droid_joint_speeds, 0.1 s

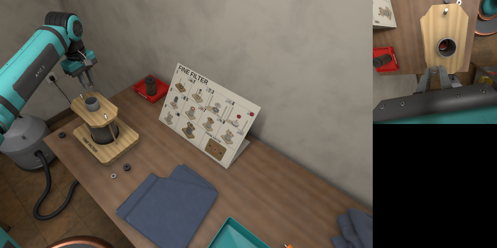R joints -21 5 79 0 96 -68, 655 231 1105, 0 0 -100, -100 0 0, 21. Base. Camera 281 -432 1654, 56 33 -76, 52 -85 1

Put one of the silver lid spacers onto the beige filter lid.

[-0.13, 0.00, -0.06, 0.00, 0.06, 0.13, 1.00, 0.000, 0.000, 0.00]
